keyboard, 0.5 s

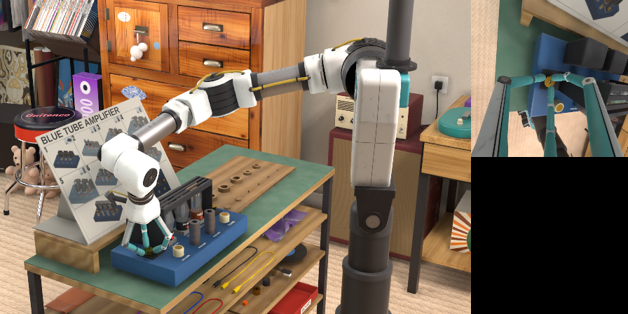R -215 915 1695, -1 90 43, 74 -28 61, 18, tips 0 -16 198, 11 5 198, -14 12 198. Base. Camera 992, 0 37 93, 100 -1 0

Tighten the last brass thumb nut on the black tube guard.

> a1 w1 i2 e61 j3 x16 thumb 0 5 -2 index -9 -5 -4 middle 5 -5 -2
